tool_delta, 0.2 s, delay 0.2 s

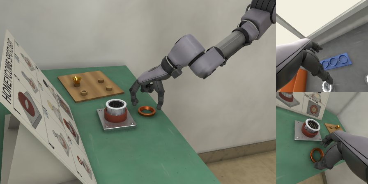R 54 402 750, 0 100 0, -94 0 33, 65, tips 15 7 125, 24 87 125, 5 87 125, -11 40 66, -27 38 59. L 162 182 -132, 0 100 0, 84 0 55, 96, tips 15 12 123, 26 -105 124, 5 -106 125, -16 -106 122, -40 -102 103. Base. Camera 437, 3 43 90, 100 -6 0

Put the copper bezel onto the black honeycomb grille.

R501499522500500500501t500500500i500500500m500500500r500500500l500500500 L500500500 B500500500
